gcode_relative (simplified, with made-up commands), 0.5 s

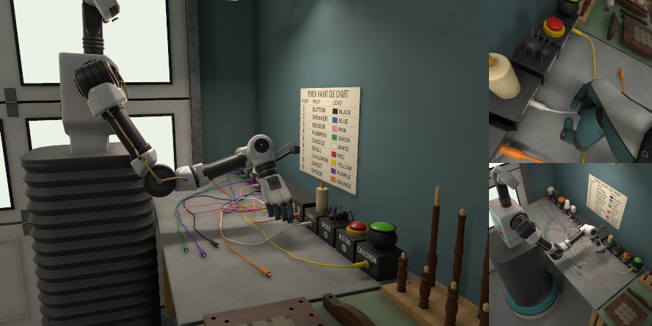R 525 -375 47, 25 19 -95, -5 -98 -21, 9, tips 18 30 107, 18 64 108, 6 43 74, -10 40 66, -22 39 60. Base. Camera 108 -1334 419, 28 94 -19, 96 -29 -2

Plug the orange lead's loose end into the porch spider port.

G91 G1 X-36.9 Y-51.8 Z-4.4 A-3.2 B1.2 C-13.4 S11.4
M100 (thumb) 0.0 -1.9 0.0
M100 (index) 0.1 2.4 0.1
